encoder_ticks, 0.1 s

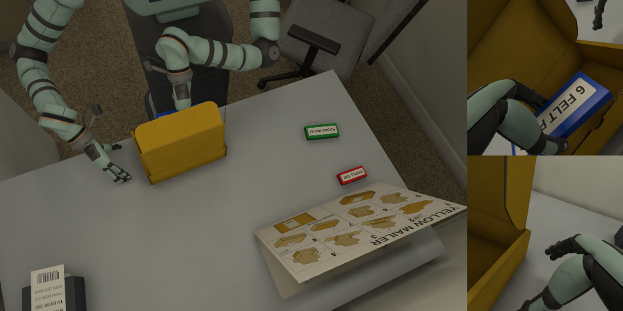R joints 3 46 5 116 82 -74 46, 439 -303 865, 0 50 -87, 100 -1 0, 81, tips 13 -11 103, 18 89 104, 4 90 105. L joints 57 2 -58 108 70 -149 133, 379 -102 912, 0 1 -100, -100 10 0, 54, tips 12 -9 104, 17 -78 107, 3 -73 105. Torso joints 245. Base. Camera 844 -183 1760, -33 19 -93, 36 93 6
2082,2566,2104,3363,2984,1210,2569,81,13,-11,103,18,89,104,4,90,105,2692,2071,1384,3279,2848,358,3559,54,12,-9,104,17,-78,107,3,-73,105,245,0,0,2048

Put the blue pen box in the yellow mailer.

2082,2566,2103,3363,2983,1210,2569,81,13,-11,104,18,89,104,3,90,106,2804,2063,1349,3141,2834,495,3569,39,11,-15,104,18,-81,107,3,-68,105,245,0,0,2048
